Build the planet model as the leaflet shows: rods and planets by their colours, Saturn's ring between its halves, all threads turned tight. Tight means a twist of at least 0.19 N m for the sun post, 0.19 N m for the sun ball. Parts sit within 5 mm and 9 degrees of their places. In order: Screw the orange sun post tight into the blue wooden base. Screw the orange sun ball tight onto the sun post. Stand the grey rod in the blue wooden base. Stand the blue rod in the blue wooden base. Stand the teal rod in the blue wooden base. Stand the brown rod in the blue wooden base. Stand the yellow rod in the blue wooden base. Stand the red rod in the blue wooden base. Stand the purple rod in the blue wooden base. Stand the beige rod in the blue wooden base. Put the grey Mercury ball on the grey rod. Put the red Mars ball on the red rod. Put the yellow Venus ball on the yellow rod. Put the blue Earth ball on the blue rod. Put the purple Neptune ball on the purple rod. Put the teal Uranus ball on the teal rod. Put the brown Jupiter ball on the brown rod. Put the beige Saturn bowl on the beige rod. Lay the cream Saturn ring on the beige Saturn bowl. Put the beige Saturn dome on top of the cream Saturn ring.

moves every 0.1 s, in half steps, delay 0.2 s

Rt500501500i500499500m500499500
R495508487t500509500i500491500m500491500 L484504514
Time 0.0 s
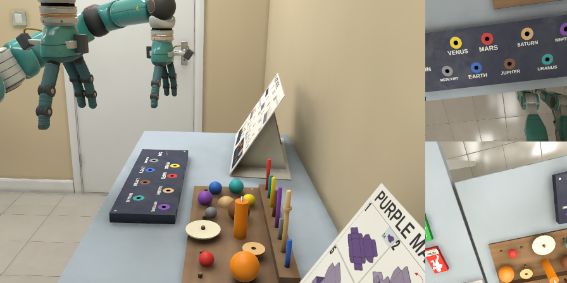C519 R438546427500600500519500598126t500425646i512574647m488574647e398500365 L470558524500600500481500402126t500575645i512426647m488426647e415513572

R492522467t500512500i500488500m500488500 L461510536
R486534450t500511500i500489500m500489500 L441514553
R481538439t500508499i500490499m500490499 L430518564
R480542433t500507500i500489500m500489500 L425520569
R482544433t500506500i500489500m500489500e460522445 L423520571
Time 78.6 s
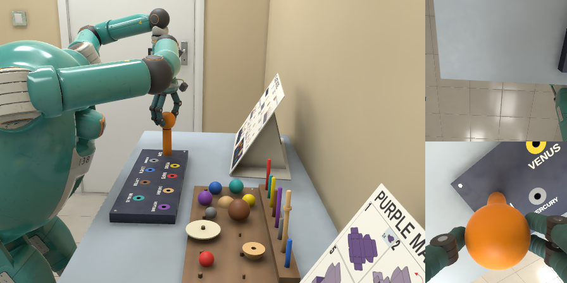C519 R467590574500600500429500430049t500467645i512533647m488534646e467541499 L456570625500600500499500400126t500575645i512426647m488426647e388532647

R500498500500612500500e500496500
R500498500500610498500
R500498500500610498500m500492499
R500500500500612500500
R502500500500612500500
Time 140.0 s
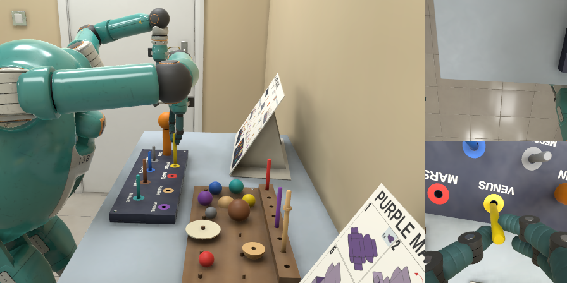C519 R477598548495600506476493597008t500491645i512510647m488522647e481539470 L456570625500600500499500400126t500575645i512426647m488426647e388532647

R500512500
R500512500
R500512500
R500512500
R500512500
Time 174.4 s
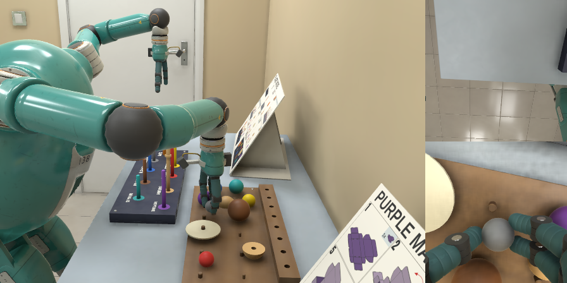C519 R504614476500600500475500597022t500480645i512519646m488519646e471546409 L456570625500600500499500400126t500575645i512426647m488426647e388532647

R498388500500496500500e494448497
R495382505500494500500e499444510
R490380517500492502500t500509497m500493498e502444518
R477402542500492502500t500510497i500492498e510452533
R463436574500494500500e522466553
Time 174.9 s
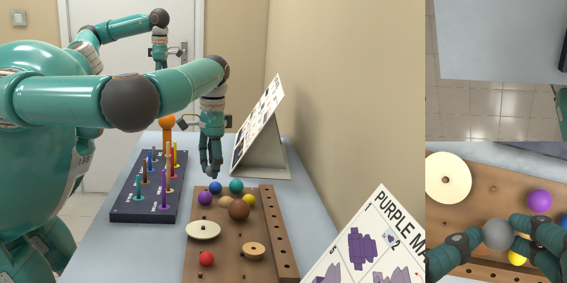C519 R504590476501600500472500596022t500480645i512519646m488519646e470535409 L456570625500600500499500400126t500575645i512426647m488426647e388532647

R452476595500492500500t500511496e530482568
R449510605500492500500m500492498e533494579
R447530604500492500500
R447538604500492500500
R447542604502492500500
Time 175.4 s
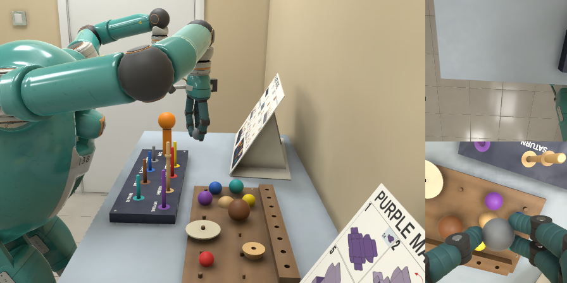C519 R494576496501600500465500594021t500481645i512519646m488519646e476527423 L456570625500600500499500400126t500575645i512426647m488426647e388532647

R447540604502492500500
R447540604502492500500
R447540602500492500500
R447540604500492500500e497512604
R447540604502492500500e489512605
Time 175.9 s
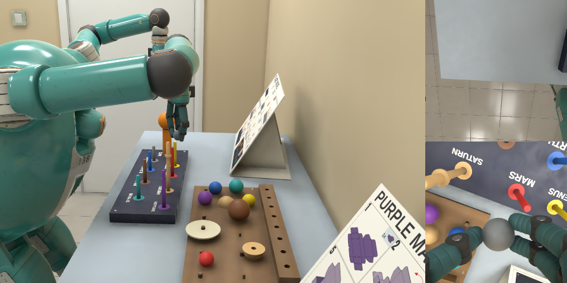C519 R478588526501600500458500591021t500481645i512519646m488519646e482532454 L456570625500600500499500400126t500575645i512426647m488426647e388532647

R450540601502494500500
R450538597502496500500t500512495i500490497m500491497
R456532583502496500500
R466524564
R479514540500498500500t500512496
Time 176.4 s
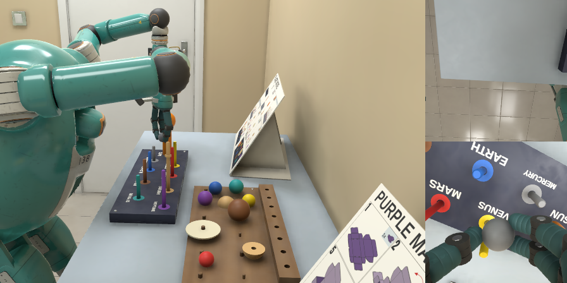C519 R464598553500600500453500588021t500481645i512519646m488519646e477537481 L456570625500600500499500400126t500575645i512426647m488426647e388532647

R492506515
R500502502
hold
hold
R498500498
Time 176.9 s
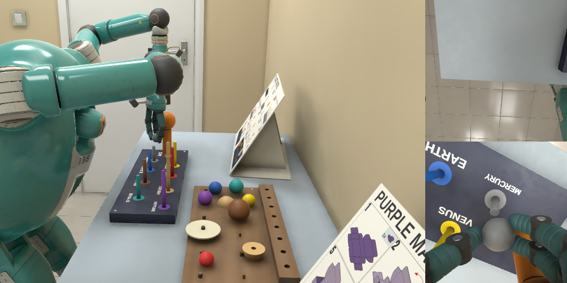C519 R460601560500600500451500587021t500481645i512519646m488519646e475538486 L456570625500600500499500400126t500575645i512426647m488426647e388532647

R497502496
R493504493
R493506493
R493506493
R493508495
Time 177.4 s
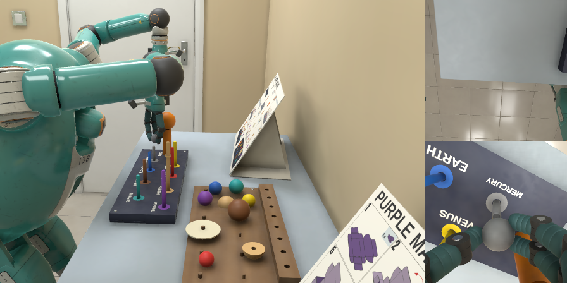C519 R459601559500600500452500587021t500481645i512519646m488519646e475538486 L456570625500600500499500400126t500575645i512426647m488426647e388532647

R494510497
R498512498
R500512500
R500510500
R500510500
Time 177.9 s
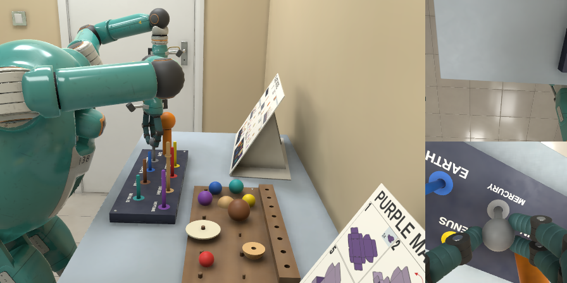C519 R458604558500600500452500587021t500481645i512519646m488519646e476540485 L456570625500600500499500400126t500575645i512426647m488426647e388532647

R500512500
R500512500
R500512500
R500510500
hold
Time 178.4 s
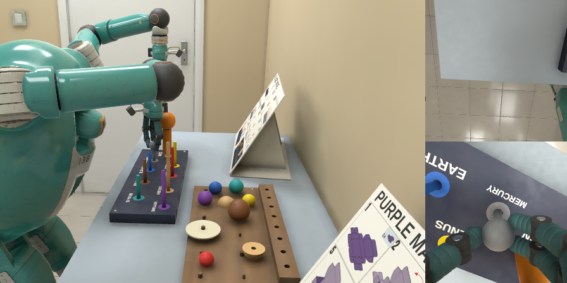C519 R458607558500600500451500587021t500481645i512519646m488519646e476542485 L456570625500600500499500400126t500575645i512426647m488426647e388532647

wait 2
Rt500506498i500495499m500495499
Rt500501500i500499500m500499500
Rt500498500i500502500m500502500
Rt500497500i500503500m500503500
Rt500497500i500504500m500504500
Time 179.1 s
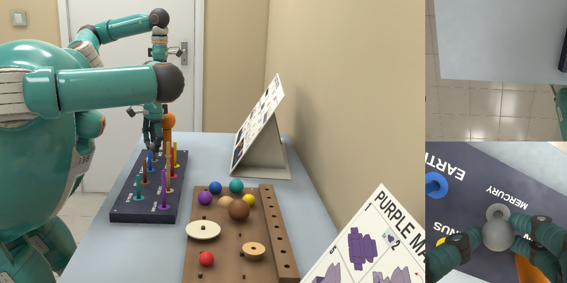C519 R458608558500600500451500587023t500479645i512520647m488519646e476542485 L456570625500600500499500400126t500575645i512426647m488426647e388532647

Rt500495500i500506500m500506500
Rt500495500
Ri500503500
hold
hold
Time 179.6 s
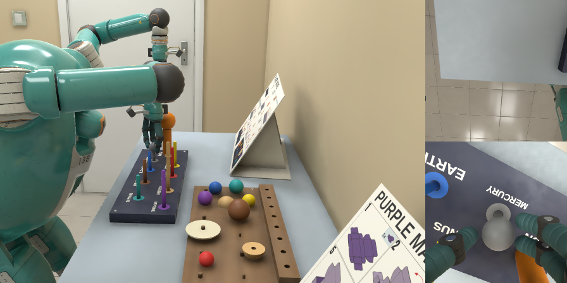C519 R458608558500600500451500587035t500474645i512526647m488525646e476542485 L456570625500600500499500400126t500575645i512426647m488426647e388532647

R500492500
R500482500e500482498
R500468500
R500454500
R500436496500498500500
R503422488500496500500
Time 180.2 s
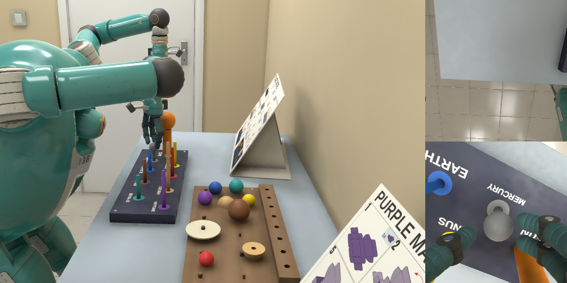C519 R458603558500600500452500587036t500473645i512526647m488526646e476539485 L456570625500600500499500400126t500575645i512426647m488426647e388532647

R510418467500492500500
R520420436500490500500
R531436409500488500500e523468408
R537462394500486500500e523484394
R538484386498484500500e518496385
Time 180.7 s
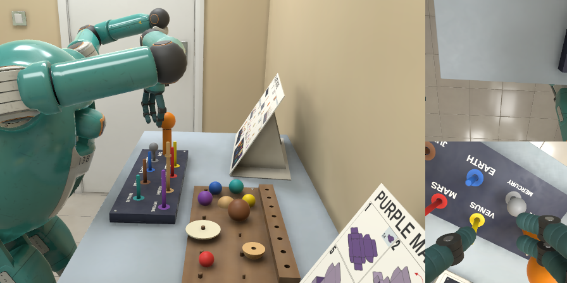C519 R461583548501600501446500584036t500473645i512526647m488526646e477530477 L456570625500600500499500400126t500575645i512426647m488426647e388532647

R538494384498484500500
R539498382498484502500
R541500380498482502500
R540498382498480500500
R539498382498480500500
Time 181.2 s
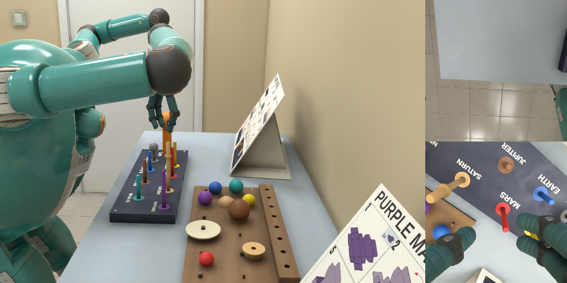C519 R471579517500600501434499575036t500473645i512526647m488526646e481529446 L456570625500600500499500400126t500575645i512426647m488426647e388532647

R539498382498482500500e463506387
R539498382498482500500e455504392
R539496382498480502500e448506397
R538496384500480502500e443506408
R538498384500480500500e436502414
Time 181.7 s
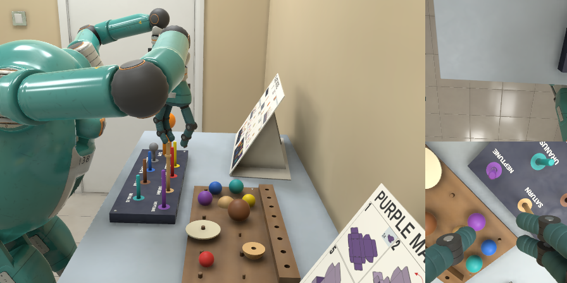C519 R483578482500600501421500561036t500473645i512526647m488526646e470532409 L456570625500600500499500400126t500575645i512426647m488426647e388532647

R539498382498480500500
R539498382498480500500
R539498382498480500500
R538508384498482500500
R538522388500482500500
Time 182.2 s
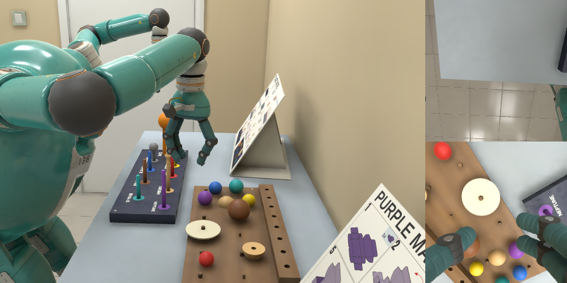C519 R494578451500600501411500546036t500473645i512526647m488526646e453533389 L456570625500600500499500400126t500575645i512426647m488426647e388532647

R534548401500484500500
R525578424498486500500e470518478
R518600450498486500500e482522486
R509608475498488498500
R503598490498490498500
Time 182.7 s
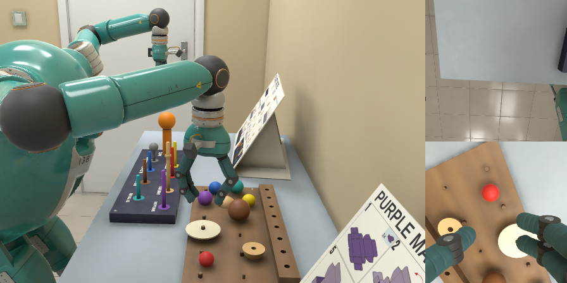C519 R501591429499600500406499534036t500473645i512526647m488526646e444536382 L456570625500600500499500400126t500575645i512426647m488426647e388532647

R500580500
R502548502500496500500
R500520502
R500504500
hold
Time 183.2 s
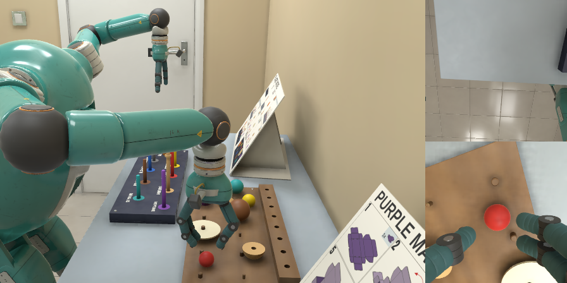C519 R502611427499600500404499527036t500473645i512526647m488526646e443544381 L456570625500600500499500400126t500575645i512426647m488426647e388532647

hold
R500520500
R500540500500502498500
R502548500
R502542500
R500526500
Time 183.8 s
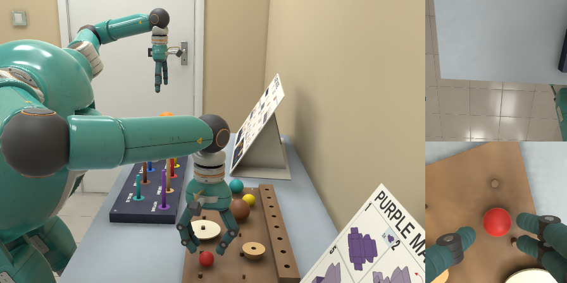C519 R502616427500600500404500528036t500473645i512526647m488526646e443546381 L456570625500600500499500400126t500575645i512426647m488426647e388532647

hold
hold
hold
Rt500504500i500495500m500496500
Rt500511500i500489500m500489500
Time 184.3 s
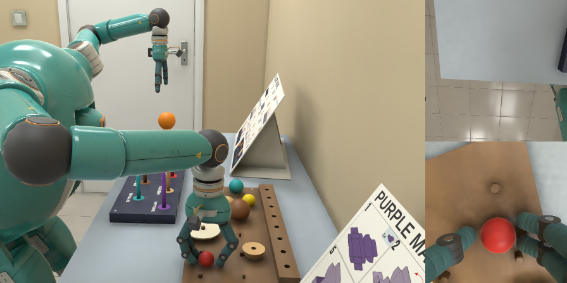C519 R502621427500600500404500528036t500473645i512526647m488526646e444548381 L456570625500600500499500400126t500575645i512426647m488426647e388532647

Rt500503499i500497499m500498499
Rt500502500i500497500m500498500
Rt500503499i500497499m500498499
Rt500509498i500493498m500493499
Rt500513496i500489497m500490498
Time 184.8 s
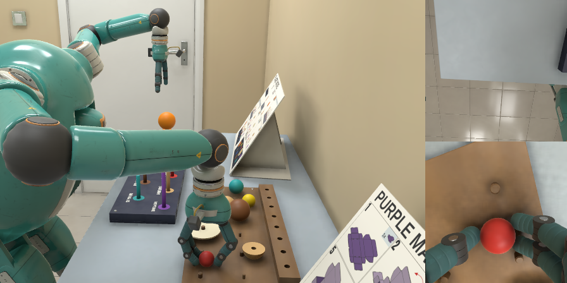C519 R502621427500600500404500528027t500478645i512521647m488522646e444548381 L456570625500600500499500400126t500575645i512426647m488426647e388532647

Rt500513496
R502498500i500490497m500490497
R500490500
R500480500i500490497
R500466500
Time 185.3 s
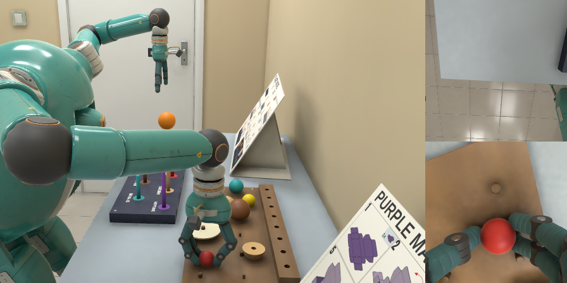C519 R502620427500600500404500528023t500480645i512519646m488520646e444547381 L456570625500600500499500400126t500575645i512426647m488426647e388532647

R497458506
R492450529500504500500
R487446559500510500500e522484515
R481444588500516500500e537486525
R477448608500520500500e552494537
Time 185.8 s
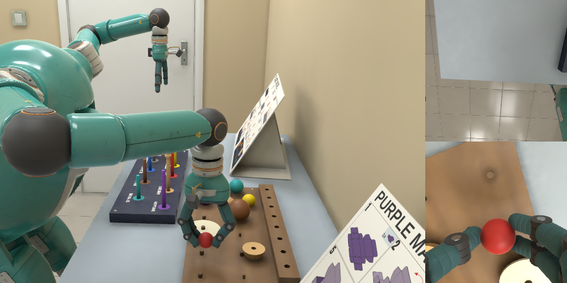C519 R501608433501600500405501531023t500480645i512519646m488520646e445543382 L456570625500600500499500400126t500575645i512426647m488426647e388532647

R474452616500524500500e561496548
R474454616500526500500
R474452618502528500500
R474454618502530502500
R474454618502532502500
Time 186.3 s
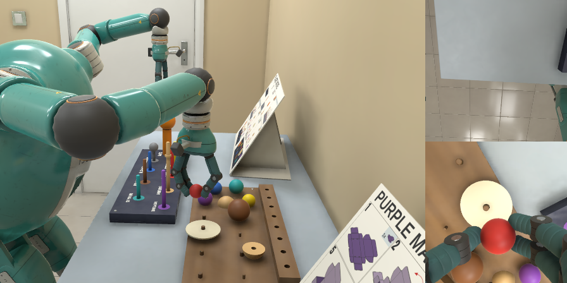C519 R494595463501600500414501551023t500480645i512519646m488520646e461542396 L456570625500600500499500400126t500575645i512426647m488426647e388532647

R474454616500532500500
R474454616500532500500e555470597
R474454618502532500500
R474454618502532500500
R474456616502530500500
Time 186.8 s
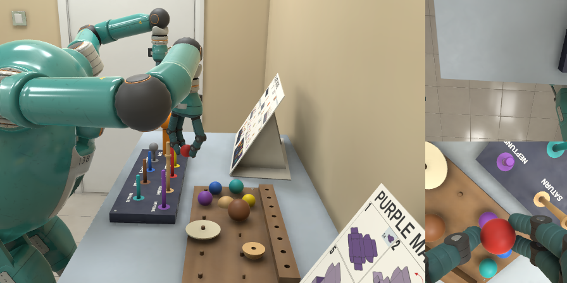C519 R487584491500600499430501572023t500480645i512519646m488520646e474538415 L456570625500600500499500400126t500575645i512426647m488426647e388532647

R474466618500528500500
R474486616500526500500
R478528598502522500500e507500590
R485566571502518500500
R493574537502512500500
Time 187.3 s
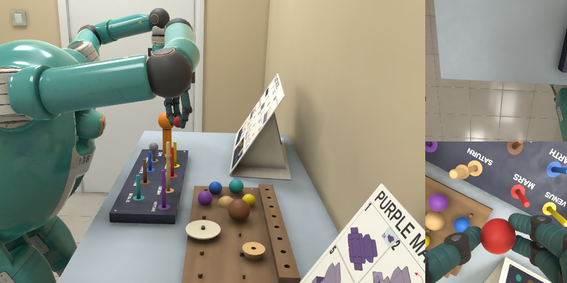C519 R480576522500600499451501587023t500480645i512519646m488520646e482530446 L456570625500600500499500400126t500575645i512426647m488426647e388532647

R498562516502508498500
R500536504
R500512500500502500500
hold
hold
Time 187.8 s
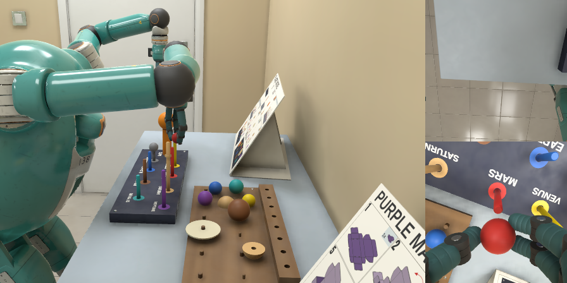C519 R479591529500600500459501591023t500480645i512519646m488520646e483537455 L456570625500600500499500400126t500575645i512426647m488426647e388532647

R498500500
R496502498
R492504497
R490504497
R490504497
R490504497
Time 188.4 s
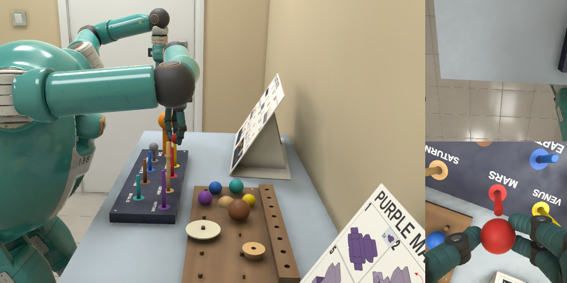C519 R477591529500600499459501591023t500480645i512519646m488520646e483538454 L456570625500600500499500400126t500575645i512426647m488426647e388532647

R490504497
R492506497
R494508497
R496510500
R498510500
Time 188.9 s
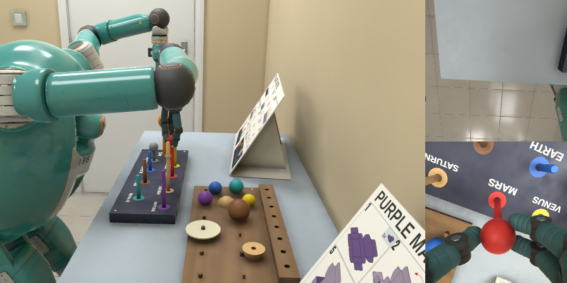C519 R475593528500600499459501591023t500480645i512519646m488520646e483539454 L456570625500600500499500400126t500575645i512426647m488426647e388532647

R500512500
R500512500
R500512500
R500510500
R500512498
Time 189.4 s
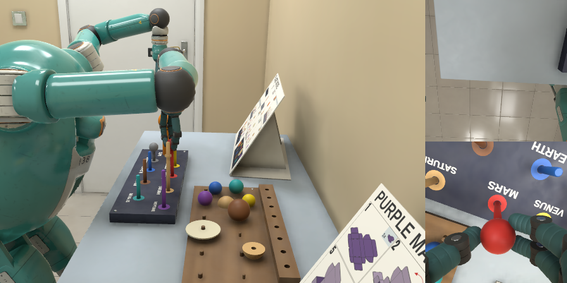C519 R475595528500600500459500591023t500480645i512519646m488520646e483540454 L456570625500600500499500400126t500575645i512426647m488426647e388532647

R500510498
R500506498
hold
hold
hold
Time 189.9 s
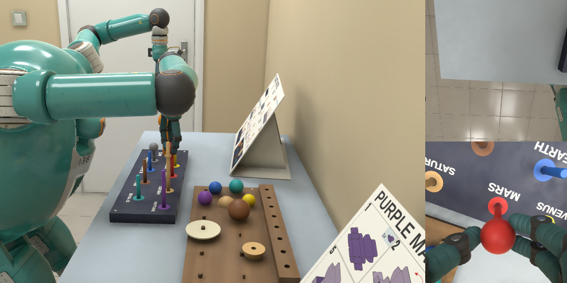C519 R475598528500600499459500591023t500480645i512519646m488520646e483542453 L456570625500600500499500400126t500575645i512426647m488426647e388532647

Rt500506498i500495499m500495499
Rt500499500i500499500m500499500
Rt500498500i500501500m500502500
Rt500498500i500503500m500503500
Rt500497500i500504500m500504500
Rt500493500i500508500m500507500
